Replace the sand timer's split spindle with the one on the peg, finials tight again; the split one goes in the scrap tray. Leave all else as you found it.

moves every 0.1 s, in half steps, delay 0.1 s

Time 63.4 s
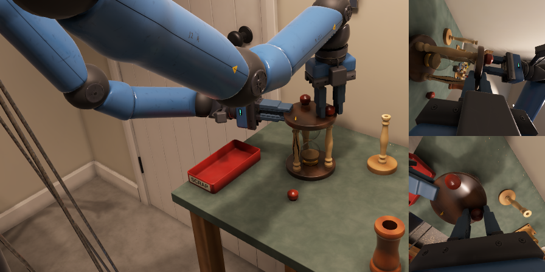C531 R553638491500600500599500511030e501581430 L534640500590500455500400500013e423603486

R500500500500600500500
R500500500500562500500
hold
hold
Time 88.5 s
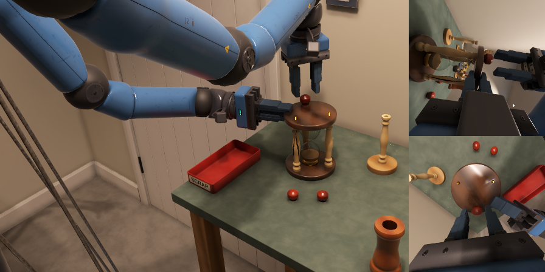C531 R543631506500600500402500481037e498574439 L534640500590500455500400500013e423603486

hold
hold
hold
R501506502
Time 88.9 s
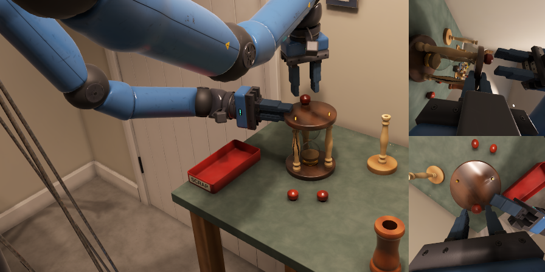C531 R543631506500600500402500481037e498573440 L534640500590500455500400500013e423603486

R501516502
R500522500
R500526500
R500524500
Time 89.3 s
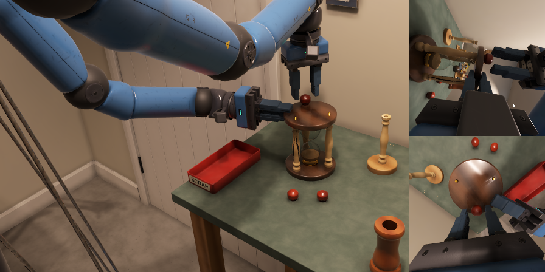C531 R543634507500600500402500481037e498573440 L534640500590500455500400500013e423603486

R500518500
hold
hold
R500500500500500500463
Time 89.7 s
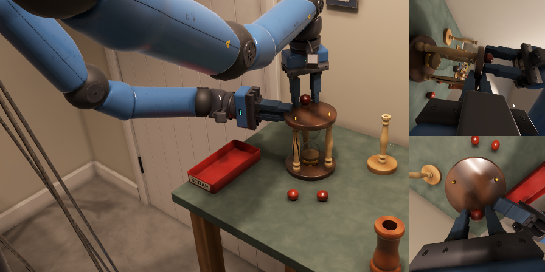C531 R543638507500600500402500481037e499573440 L534640500590500455500400500013e423603486

hold
hold
hold
hold
